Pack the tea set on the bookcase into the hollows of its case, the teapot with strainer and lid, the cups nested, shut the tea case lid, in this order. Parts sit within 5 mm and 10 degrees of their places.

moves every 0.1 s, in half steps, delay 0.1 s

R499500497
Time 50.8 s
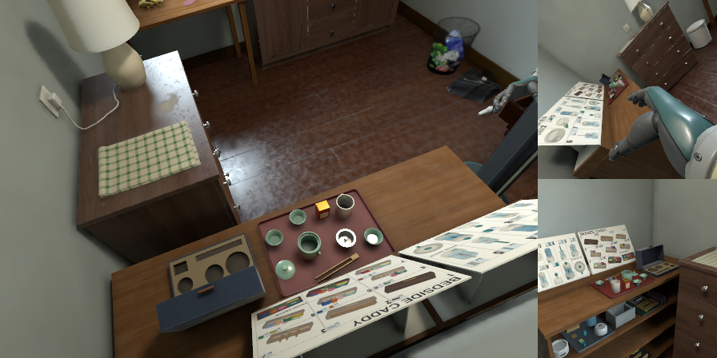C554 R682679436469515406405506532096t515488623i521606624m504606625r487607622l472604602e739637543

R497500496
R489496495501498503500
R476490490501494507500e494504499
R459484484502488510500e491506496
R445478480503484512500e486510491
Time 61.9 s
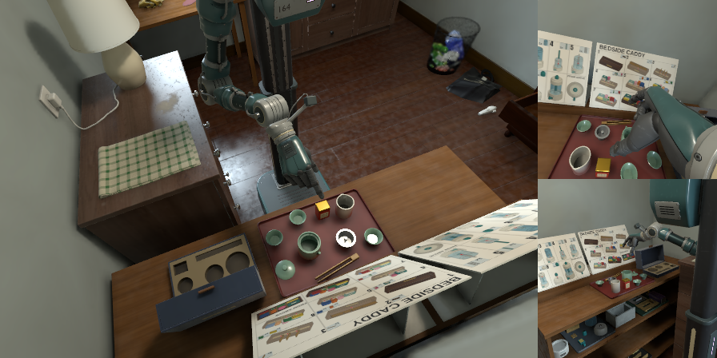C554 R514657364548586482507476403056t515498624i515595625m506544574r490540566l478539560e436648456

R512466490510478512500t500512500i500487500l501500500
R515484483512476512500t500513500i500487500
R521496466513474511500t500513500i500487500
R529500445513476511500t500512500i500488500
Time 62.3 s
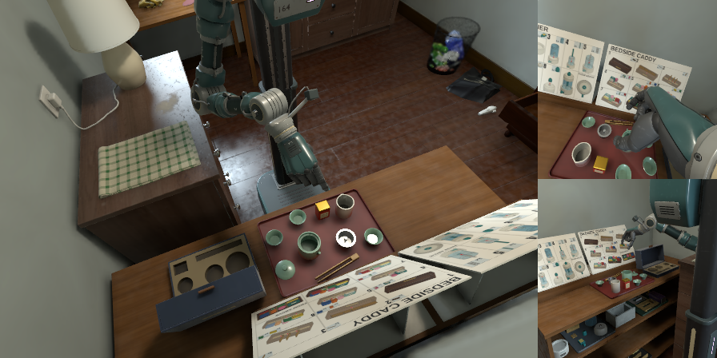C554 R516653361543590496524485404033t515513624i515578625m506544574r490540566l479539560e434646439

R534498430511478510500t500510500i500489500
R537498424507482508500t500509500i500496500
R535502424505484507500t500502500i500497500
R535508424506486505500t500503500
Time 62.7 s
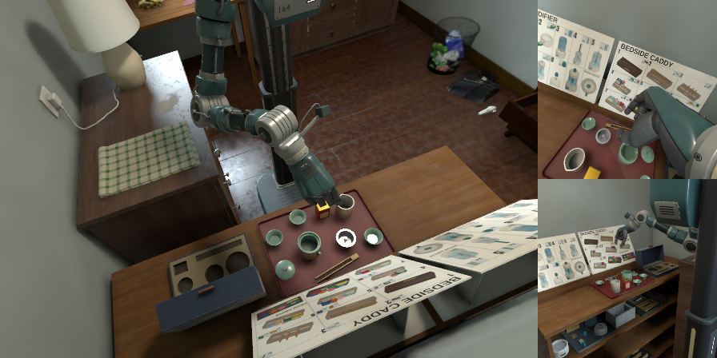C554 R523653346537593508538492408018t515524624i516570625m506544574r490540566l479539560e440640419

R533520427506486505500t500503499i500495499r500500499l500500499
R529538436505488504500t501513497i501486497m500500498r500500497l500500498
R522556451505490504500t500502500i500498500m499500500r500501500l500499500
R517572466503494504500t501509498i501493498m500500498r500500499l500500499
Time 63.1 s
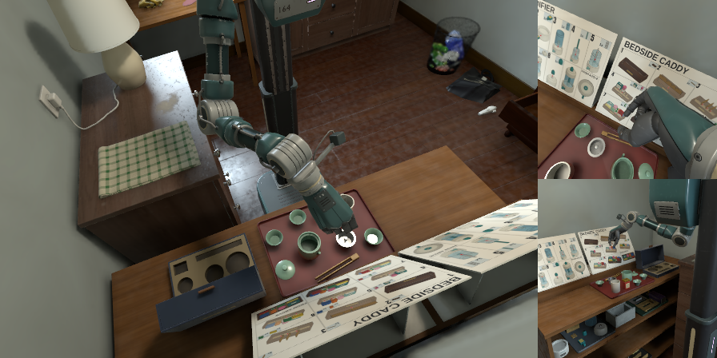C554 R529660332533593515547498412005t516531623i516560624m506544573r490540565l479539559e449635408

R510580480t499494502i499508502m500500501r500500501l500500501
R504584495499498502500r500500501
R501586503
R501586503
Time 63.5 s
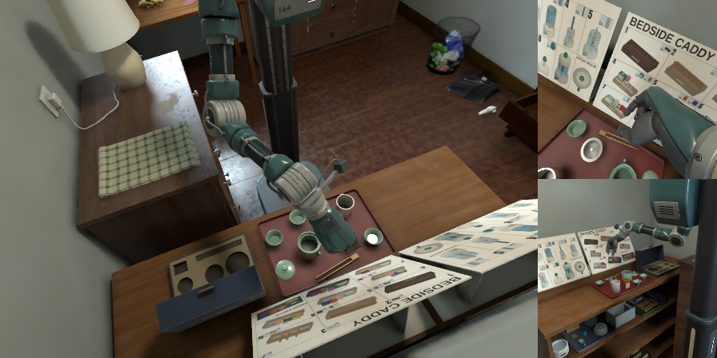C554 R530677329531594516548499413014t515526625i515567626m506544574r490540566l478539560e452636409

R503586504
R501584503500500500500
R500584504500498500500
R501584503
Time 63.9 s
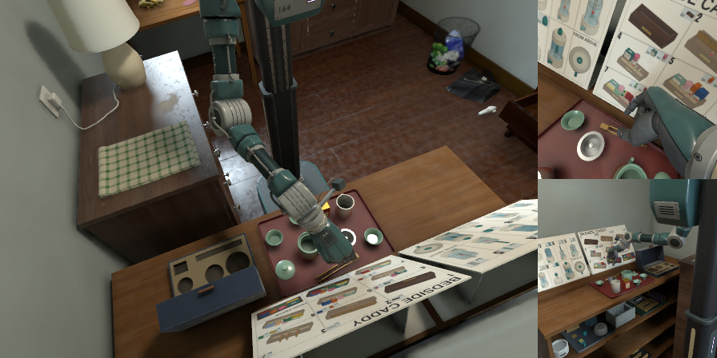C554 R530695329531594517549500413015t515526625i515568626m506544574r490540566l478539560e456637410

R501576503
R503562504
R501538503499500502500
R501516503
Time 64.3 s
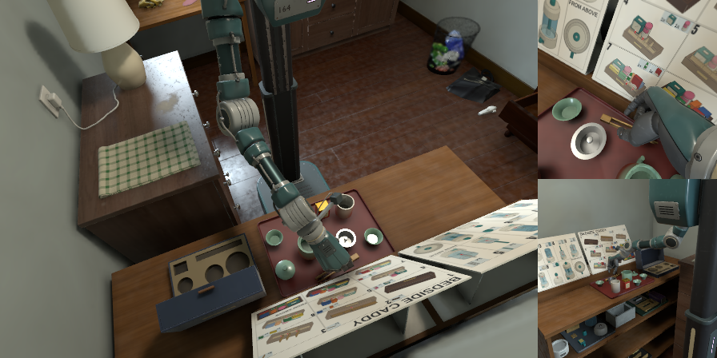C554 R530708329531594517549500413015t515526625i515568626m506544574r490540566l478539560e462637409

hold
hold
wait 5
R502500501
R504504502
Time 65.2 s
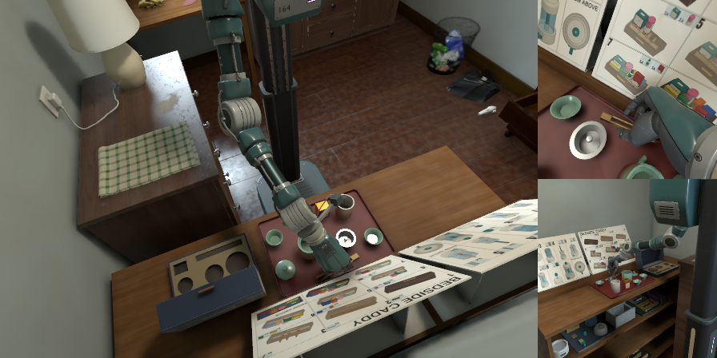C554 R530708329530594517549500413015t515526625i515568626m506544574r490540566l478539560e462637409

R507506504
R508508506
R506508505
R506508505
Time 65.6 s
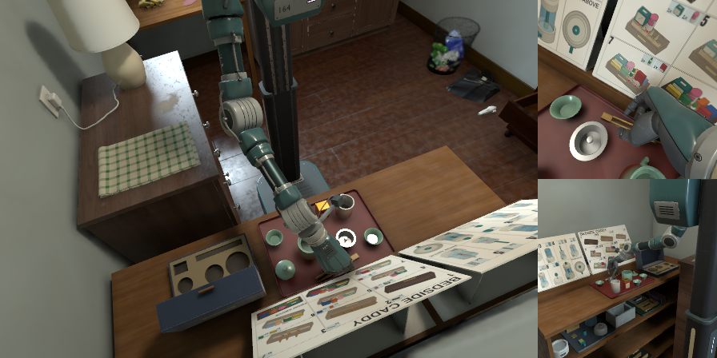C554 R531710329530594517549500413015t515526625i515568626m506544574r490540566l478539560e464636408

R501498503
Rm500500501
hold
hold
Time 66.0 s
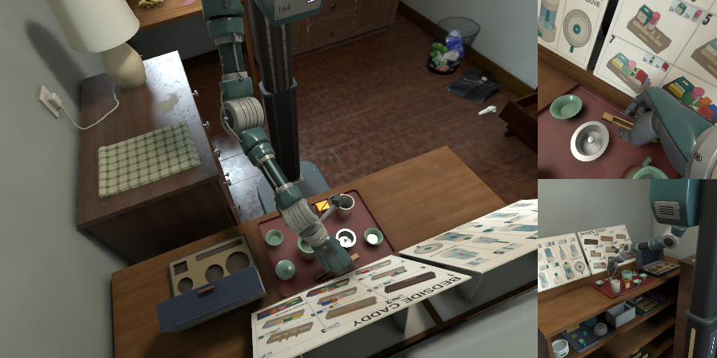C554 R531710329530594516549500413015t515525625i515568626m506543574r490540566l478539560e464636408

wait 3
R503502504501500498500
R505506504
R506510505
R501498503
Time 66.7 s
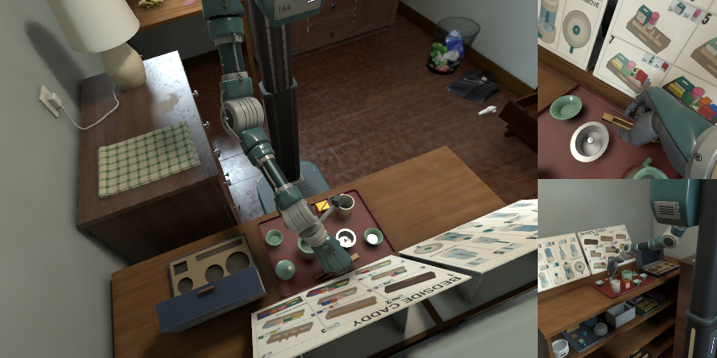C554 R531710329531594516549499413015t515525625i515568626m506543574r490540566l478539560e465636408

Rm500501501
hold
hold
hold
